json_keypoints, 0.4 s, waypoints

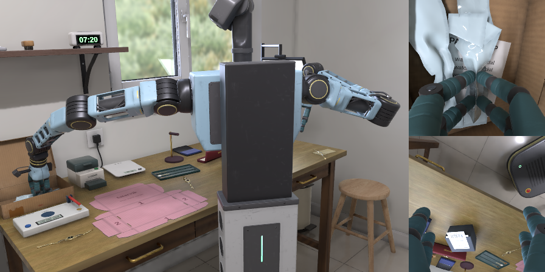R 362 -317 250, 17 14 -98, -87 49 -8, 112, tips 19 -66 131, 19 66 131, -19 66 131, -19 -66 131. L 369 746 39, 28 19 -94, 78 53 34, 0, tips 18 6 132, 19 -9 132, -19 -9 131, -19 7 131. Base. Camera -1059 274 584, 96 -13 -25, -14 -99 -3
{"right": {"points": [341.7, -334.3, 366.9, 419.4, -349.9, 255.3, 305.3, -284.9, 244.6], "thumb": [18.6, -66.0, 131.1], "index": [18.6, 66.0, 131.1], "middle": [-18.6, 66.0, 131.1], "ring": [-18.6, -65.9, 131.1]}, "left": {"points": [335.7, 722.8, 151.6, 377.2, 751.2, 42.1, 361.6, 740.7, 35.3], "thumb": [17.8, 6.2, 131.6], "index": [18.6, -8.8, 131.8], "middle": [-18.6, -8.8, 130.7], "ring": [-18.6, 6.6, 130.7]}, "base": [0.0, 0.0, 0.000]}

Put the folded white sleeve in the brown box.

{"right": {"points": [342.0, -334.4, 366.9, 419.5, -349.9, 255.2, 305.5, -284.9, 244.6], "thumb": [18.6, -65.8, 131.2], "index": [18.6, 65.7, 131.2], "middle": [-18.6, 65.7, 131.2], "ring": [-18.6, -65.7, 131.2]}, "left": {"points": [336.0, 720.2, 151.2, 377.4, 748.7, 41.7, 361.8, 738.2, 34.9], "thumb": [18.5, -11.8, 121.9], "index": [18.6, 17.6, 116.2], "middle": [-18.6, 14.9, 117.7], "ring": [-18.6, -16.4, 116.7]}}
